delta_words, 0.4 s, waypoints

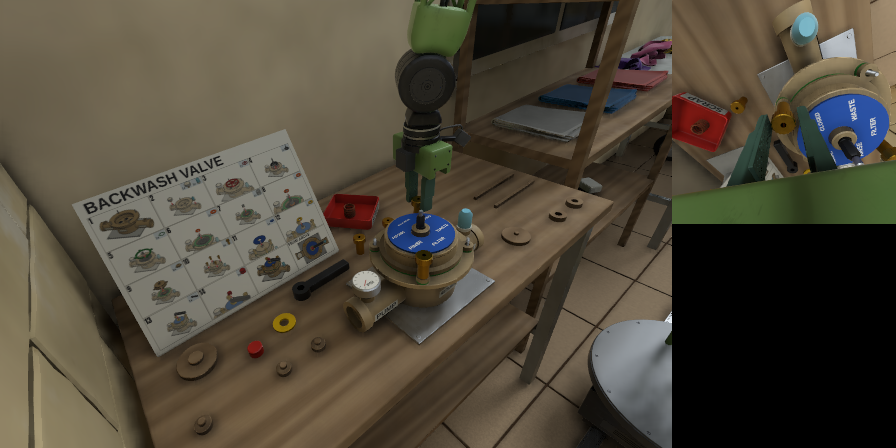R 125 392 600, 0 100 0, 47 0 -88, 34. Base. Camera 529, -6 57 82, 99 11 0

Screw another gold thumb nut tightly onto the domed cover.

R right 0 ccw 38 B500500500
